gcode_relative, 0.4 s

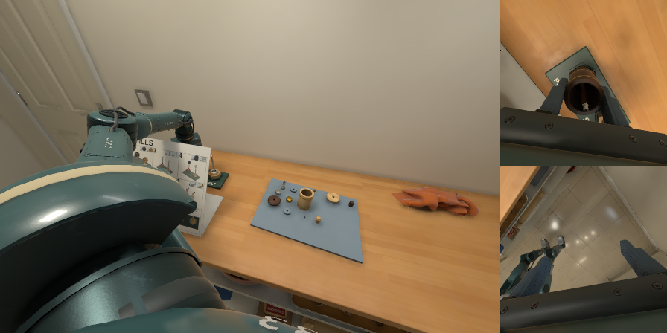R 390 -545 1253, 0 0 -100, 0 -100 0, 110. L 354 745 970, 4 17 -99, 97 -25 0, 50. Base. Head 47 37. Camera 89 64 1440, 55 58 -60, 73 -68 0

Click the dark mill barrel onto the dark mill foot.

T2 G91 G1 X0.5 Y-0.5 Z2.5 A-0.2 B-0.1 C0.0 S41.7
